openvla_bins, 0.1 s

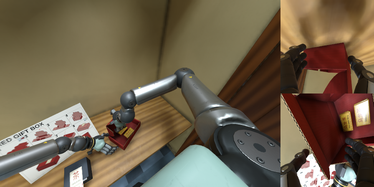R -164 180 643, -44 35 83, 48 87 -11, 88, tips 0 -54 145, 23 51 147, 0 52 147, -23 51 147. L -206 349 696, 55 35 76, -53 -55 64, 102, tips 0 61 145, 23 -59 147, 0 -59 147, -23 -59 147. Base. Camera 1550, 0 -75 -66

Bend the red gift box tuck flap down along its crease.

128 128 128 128 128 128 176 128 128 128 128 128 128 128 128 128 128 128 128 128 128 128 128 128 128 208 128 128 128 128 128 128 128 128 128 128 128 128 128 128 128
